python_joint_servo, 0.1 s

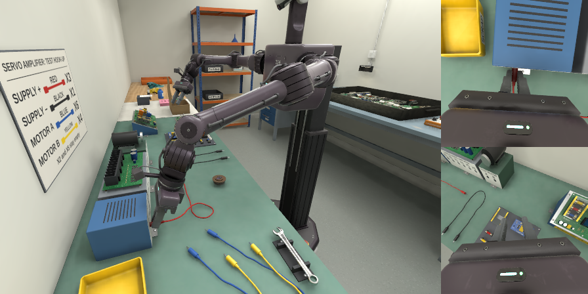R joints 86 84 -84 108 -50 7 82, 554 -323 225, 55 38 -74, 58 -82 0, 32. L joints 90 39 -119 50 -44 10 111, 701 406 60, 39 2 -92, 2 -100 -1, 11. Torso joints 728. Base. Camera 661 892 505, -27 -87 -43, -96 29 0
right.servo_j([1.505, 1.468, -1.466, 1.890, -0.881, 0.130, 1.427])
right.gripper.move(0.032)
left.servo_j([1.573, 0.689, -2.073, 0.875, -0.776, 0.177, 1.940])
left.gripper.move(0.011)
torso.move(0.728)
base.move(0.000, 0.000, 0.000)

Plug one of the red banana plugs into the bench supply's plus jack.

right.servo_j([1.505, 1.470, -1.466, 1.892, -0.881, 0.130, 1.427])
left.servo_j([1.575, 0.693, -2.072, 0.880, -0.779, 0.176, 1.940])
left.gripper.move(0.028)
